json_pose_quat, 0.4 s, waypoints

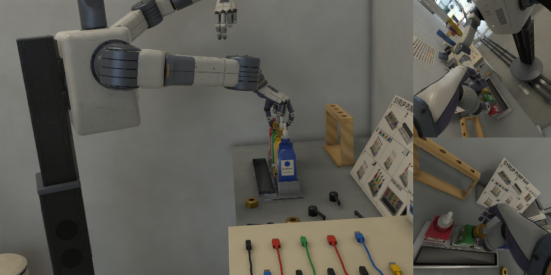R 638 52 187, 0 0 -100, 78 -62 0, 41, tips 14 20 124, 24 78 126, 6 73 124, -10 43 56, -22 42 51. L 531 240 493, 0 0 -100, 50 87 0, 50, tips 15 -14 124, 24 -79 125, 6 -79 125, -10 -40 66, -22 -39 59. Base. Camera -142 -1372 587, 32 91 -26, 93 -36 -9
{"right": {"position": [0.638, 0.052, 0.187], "rotation": [0.000, 0.901, 0.434, -0.001], "gripper": 0.041, "thumb": [0.014, 0.020, 0.124], "index": [0.024, 0.078, 0.126], "middle": [0.006, 0.073, 0.124], "ring": [-0.010, 0.043, 0.056], "little": [-0.022, 0.042, 0.051]}, "left": {"position": [0.531, 0.240, 0.493], "rotation": [0.000, 0.257, 0.966, 0.001], "gripper": 0.050, "thumb": [0.015, -0.014, 0.124], "index": [0.024, -0.079, 0.125], "middle": [0.006, -0.079, 0.125], "ring": [-0.010, -0.040, 0.066], "little": [-0.022, -0.039, 0.059]}, "base": [0.000, 0.000, 0.000]}

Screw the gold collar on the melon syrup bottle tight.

{"right": {"position": [0.637, 0.052, 0.188], "rotation": [0.000, 0.634, 0.773, -0.001], "gripper": 0.047, "thumb": [0.015, 0.015, 0.124], "index": [0.024, 0.077, 0.126], "middle": [0.006, 0.077, 0.125], "ring": [-0.010, 0.040, 0.065], "little": [-0.021, 0.038, 0.057]}, "left": {"rotation": [0.005, 0.257, 0.966, 0.000], "middle": [0.006, -0.080, 0.125]}, "base": [0.000, 0.000, -0.001]}
